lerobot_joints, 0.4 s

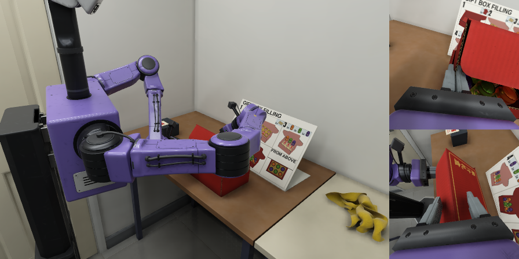R joints 94 35 80 82 117 71 -88, 543 -21 1066, -14 70 -70, 98 20 0, 60. L joints 109 11 39 125 -12 119 110, 486 122 982, 91 25 -34, 28 -96 5, 6. Torso joints 821. Base. Camera 10 -817 1565, 42 80 -43, 89 -46 1
{"right_j1.pos": 94.2, "right_j2.pos": 34.7, "right_j3.pos": 80.2, "right_j4.pos": 82.0, "right_j5.pos": 116.6, "right_j6.pos": 71.5, "right_j7.pos": -88.3, "right_grip.pos": 64, "left_j1.pos": 109.1, "left_j2.pos": 10.7, "left_j3.pos": 39.2, "left_j4.pos": 125.4, "left_j5.pos": -11.8, "left_j6.pos": 119.1, "left_j7.pos": 110.4, "left_grip.pos": 7, "t1.pos": 820.6, "forward.pos": 0.0, "left.pos": 0.0, "turn_left.pos": 0.0}

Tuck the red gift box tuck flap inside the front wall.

{"right_j1.pos": 92.8, "right_j2.pos": 32.9, "right_j3.pos": 80.0, "right_j4.pos": 78.8, "right_j5.pos": 116.5, "right_j6.pos": 71.2, "right_j7.pos": -90.0, "right_grip.pos": 63, "left_j1.pos": 109.2, "left_j2.pos": 10.6, "left_j3.pos": 39.2, "left_j4.pos": 125.4, "left_j5.pos": -11.8, "left_j6.pos": 119.2, "left_j7.pos": 110.4, "left_grip.pos": 0, "t1.pos": 820.5, "forward.pos": -0.2, "left.pos": 0.0, "turn_left.pos": 0.0}
